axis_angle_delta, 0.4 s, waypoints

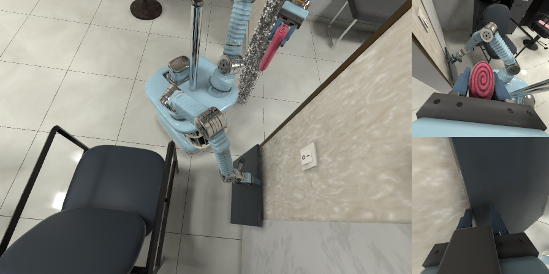R 647 -92 409, 56 56 -60, -43 -43 -80, 42. L 265 166 945, 24 -78 -57, -96 -29 1, 45. Camera 551 -495 1461, -24 32 -92, 63 77 10

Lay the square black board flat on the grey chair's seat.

right position: -6.6 -6.6 0.7; rotation: -0.72 0.70 0.01 18.3; gripper: 4.0
left position: 0.0 0.0 0.0; gripper: 3.5
